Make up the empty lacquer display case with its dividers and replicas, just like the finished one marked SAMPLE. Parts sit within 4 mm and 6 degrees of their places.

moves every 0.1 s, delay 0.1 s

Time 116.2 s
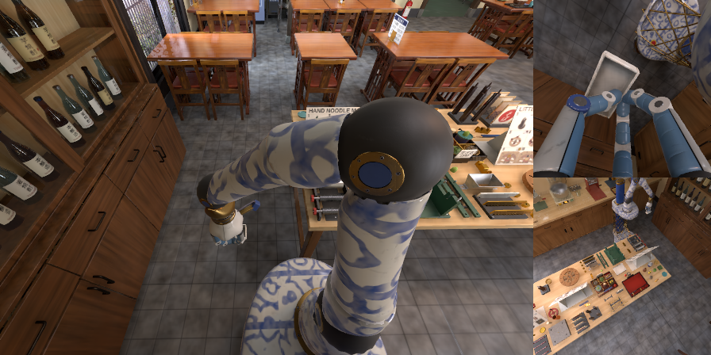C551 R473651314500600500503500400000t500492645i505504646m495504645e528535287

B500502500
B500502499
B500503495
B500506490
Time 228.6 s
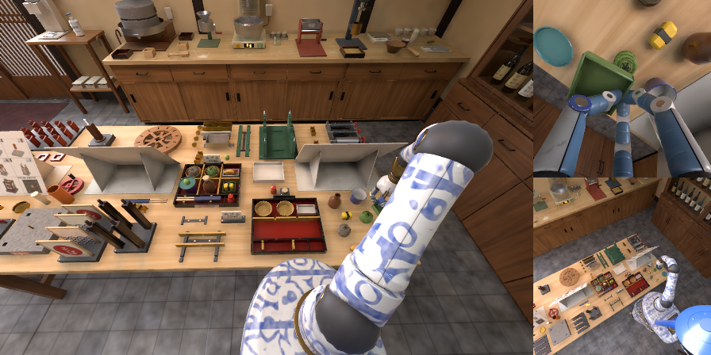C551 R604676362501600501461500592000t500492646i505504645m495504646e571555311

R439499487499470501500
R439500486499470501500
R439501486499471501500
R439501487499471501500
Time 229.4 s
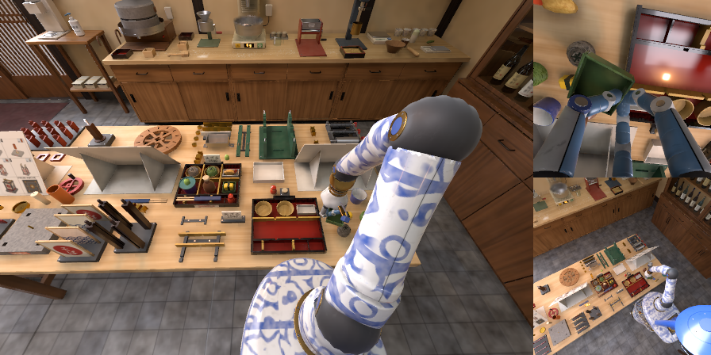C551 R551677350500600500403500526000t500492646i505504645m495504646e551545308

R460524491499481500500
R472527494500487501500
R487524497500494501500
R497516499
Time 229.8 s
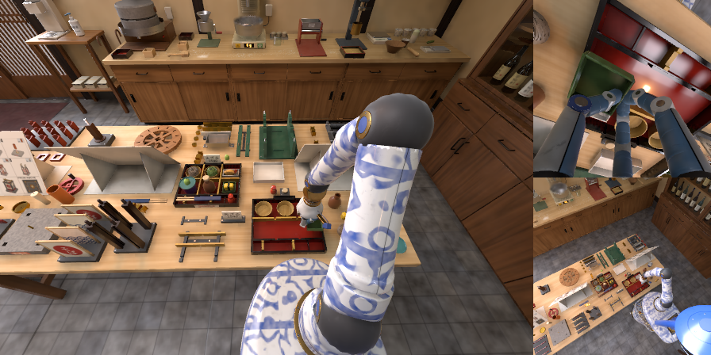C551 R536688346500600500400500501000t500492646i505504645m495504646e545551316

R501507500
hold
hold
hold
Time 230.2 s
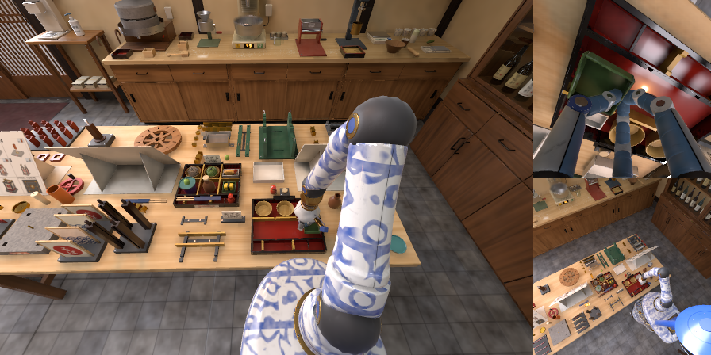C551 R536691346500600499400500500000t500492646i505504645m495504646e544552318

hold
R499506501500499500500
R498513502500499499500
R498517502
R499518500
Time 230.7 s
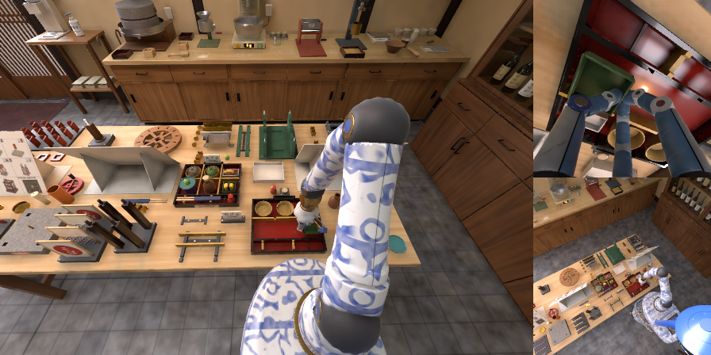C551 R535695347501600499400501499000t500492646i505504645m495504646e542555322

R501515499
R500510500
R500504500
hold
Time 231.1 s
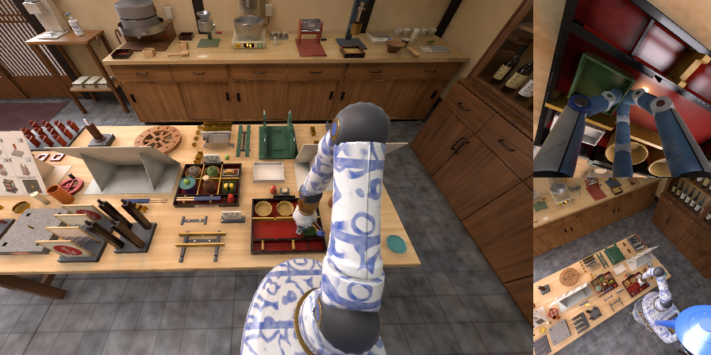C551 R535700347501600499400501500000t500492646i505504645m495504646e541559326

hold
R499500500t500524484i473483476m527483475
Rt500509495i490494493m511493493
R499500500t500499500i501500500m500501500
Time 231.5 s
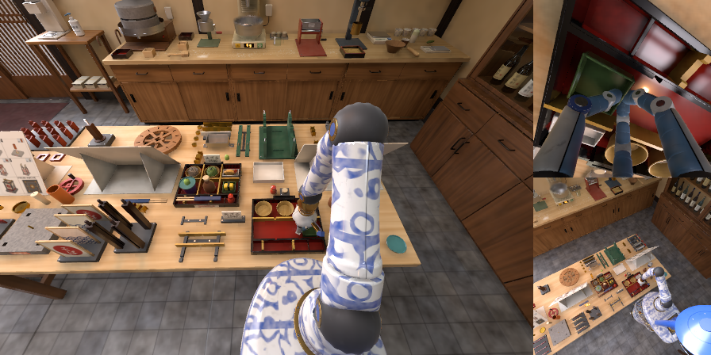C551 R535700347501600500400501500000t500491646i505505645m495504646e540559326

Rt500499500i501501500m499501500
Rt500499500i501501500m499501500
Rt500499499i501501499m499501499
Rt500495500i504502500m494503500
R500499500t500491500i507503501m492504500
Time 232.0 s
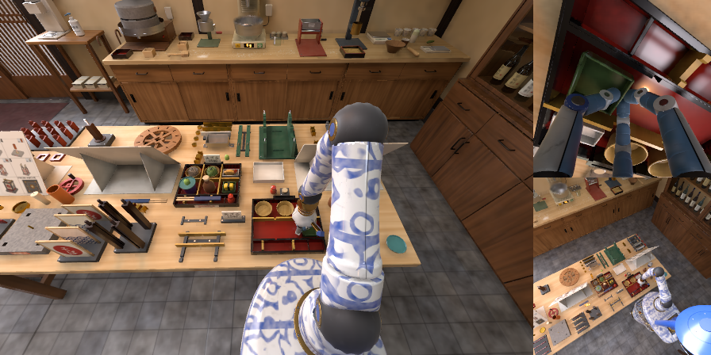C551 R535700347501600499400501500006t500487646i508507645m492507646e540559326

R500492500t500490500i507503501m492503500
R500485500t500496500i505502501m495501500
R500482500
R501483500t500502501i502500501
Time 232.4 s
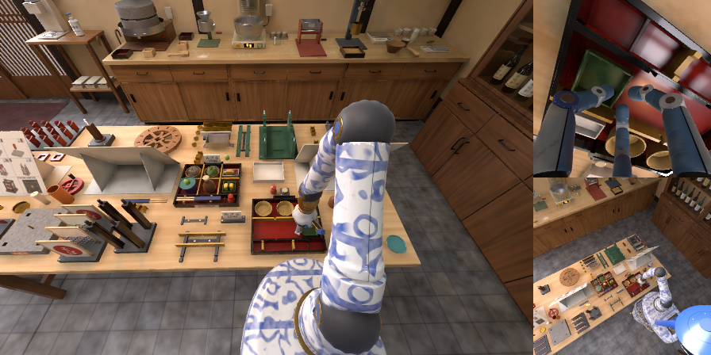C551 R535695347501600500400501500021t500480646i515509646m484509646e542555322

R500489500
Rt500501500i501500500
R500500500
hold
hold
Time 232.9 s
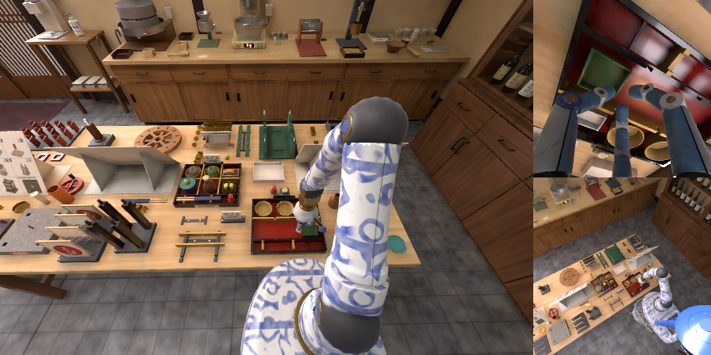C551 R535692347501600499400501500021t500481647i516509647m484509646e543553320

hold
R499492500t500496500i504502500m496502500
R496483500500498500500
R483479497500492500500
R468479495500485500500
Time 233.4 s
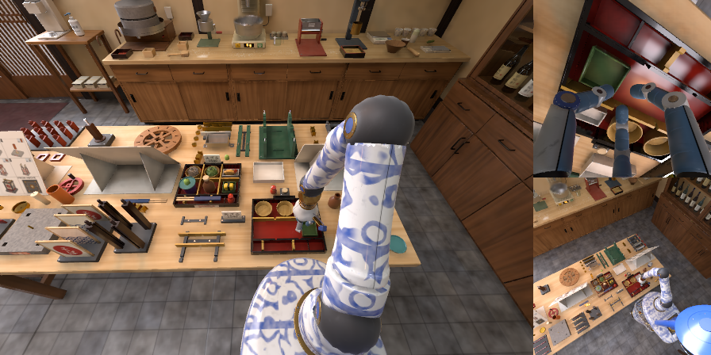C551 R533687347501600500400501497028t500478647i519511647m481511646e542549315

R454486493500478500500
R444494492499473500500
R441498492499472501500
R441500491500472501500
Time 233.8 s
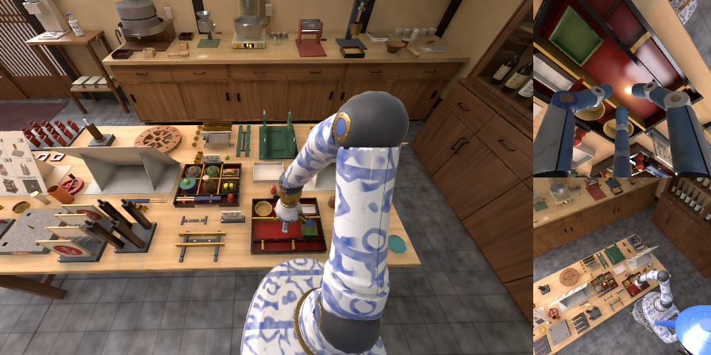C551 R511682343501600500408501462029t500477647i520511647m480511646e532547313

R442500491500472501500
R441500491499472501500
R441500491500472501500
R441500491500472501500
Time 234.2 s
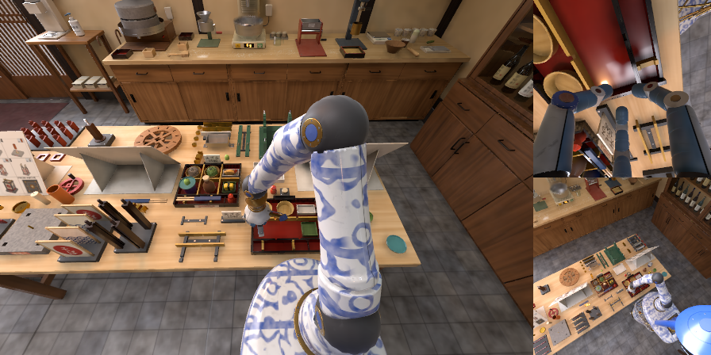C551 R485682339501600500432500426029t500477647i520511647m480511646e521551316

R441500491500472500500
R441501491500473500500
R442502491500473501500
R445506492500474501500
